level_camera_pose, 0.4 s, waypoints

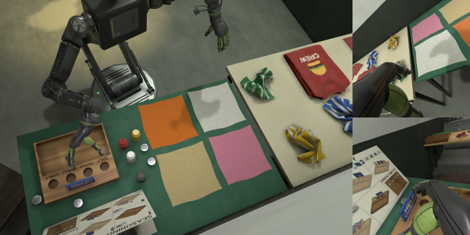R -245 1059 310, 37 63 -68, -86 -4 -51, 96, tips 15 -11 123, 21 107 123, 4 109 123, -12 110 120, -28 107 100. L 308 1010 945, 0 100 0, -60 0 80, 96, tips 15 12 123, 21 -106 124, 4 -106 125, -13 -107 122, -28 -104 102. Base. Camera 1216, 10 89 44, 99 -11 0
R439765328537563432414496449096t500500500i500500500m500500500r500500500l500500500 L577752486500600500440500580096t500500500i500500500m500500500r500500500l500500500 B500500500

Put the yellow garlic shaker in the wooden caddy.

R450762338534580451420498440096t500496499i500502499m500501500 L577753486500600500440500580096
